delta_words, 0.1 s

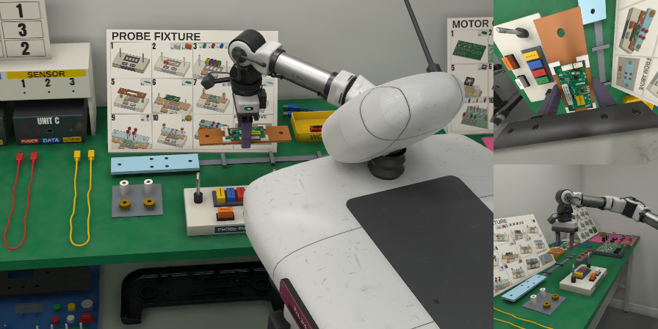R 27 1066 1554, 0 100 1, -12 -1 99, 57. Camera 1205, 2 60 80, 100 -3 0

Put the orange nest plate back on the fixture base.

R left 4 up 2 near 31 tipaway 0 close 10
